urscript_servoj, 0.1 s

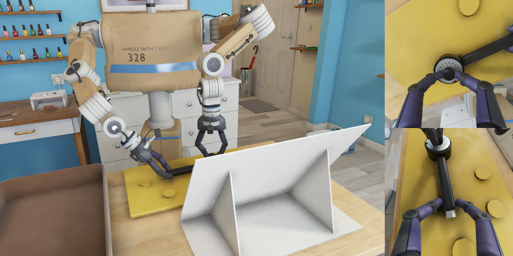R joints 64 -6 -69 30 -62 5 107, 438 61 29, -7 64 -76, 99 11 0, 25, tips 0 -21 146, 0 20 147. L joints 100 20 -126 98 -56 4 -109, 388 209 63, 0 0 -100, -10 -100 -1, 18, tips 0 18 145, 0 -17 146. Torso joints 553. Base. Camera 1210 140 501, -92 1 -38, 2 100 -4
servoj([1.1098, -0.1098, -1.2039, 0.5266, -1.0846, 0.0918, 1.8705]) # right
rq_move(205) # right
set_thumb([0.000, -0.021, 0.146]) # right
set_index([0.000, 0.020, 0.147]) # right
servoj([1.7536, 0.3454, -2.2052, 1.7126, -0.9842, 0.0749, -1.8989]) # left
rq_move(218) # left
set_thumb([0.000, 0.018, 0.145]) # left
set_index([0.000, -0.017, 0.146]) # left
set_torso([0.553])
set_base([0.000, 0.000, 0.0000])

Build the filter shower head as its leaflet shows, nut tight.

rq_move(206) # right
set_thumb([0.000, -0.020, 0.145]) # right
set_index([0.000, 0.021, 0.147]) # right
servoj([1.7652, 0.3387, -2.2241, 1.7157, -0.9661, 0.0822, -2.0529]) # left
rq_move(248) # left
set_thumb([0.000, 0.004, 0.139]) # left
set_index([0.000, 0.005, 0.137]) # left
set_base([0.000, 0.000, -0.0002])
